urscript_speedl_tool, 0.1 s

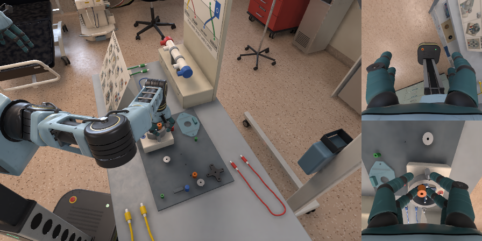R -84 713 537, 0 100 0, -90 0 -43, 31, tips 18 -23 131, 19 23 131, -19 15 130, -19 -15 129. L -694 492 802, 0 100 0, 99 0 -16, 112, tips 19 66 131, 19 -66 131, -19 -66 131, -19 66 131. Base. Camera 848, 0 78 63, 100 0 0

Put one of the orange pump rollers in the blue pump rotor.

speedl(in_tool([-0.012, 0.015, 0.050, 0.00, 0.01, 0.09]), a=5) # right
rq_move(185) # right
set_thumb([0.000, 0.000, 0.000]) # right
set_index([0.000, 0.000, 0.000]) # right
set_middle([0.000, 0.000, 0.000]) # right
set_ring([0.000, 0.000, 0.000]) # right
speedl(in_tool([0.000, 0.000, 0.000, 0.00, 0.00, 0.00]), a=5) # left
rq_move(0) # left
set_thumb([0.000, 0.000, 0.000]) # left
set_index([0.000, 0.000, 0.000]) # left
set_middle([0.000, 0.000, 0.000]) # left
set_ring([0.000, 0.000, 0.000]) # left
set_base([0.000, 0.000, 0.00])
